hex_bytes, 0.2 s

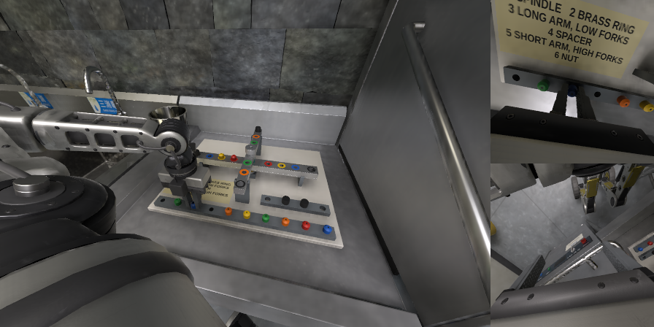R 324 118 -136, 0 100 0, -77 0 64, 110. L -145 371 295, 0 100 0, 98 0 -21, 17. Base. Head 40 38. Camera 415, 0 62 79, 100 0 0

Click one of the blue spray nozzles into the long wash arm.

80080080080080080000080D7FF753800800800FF9800800800800800
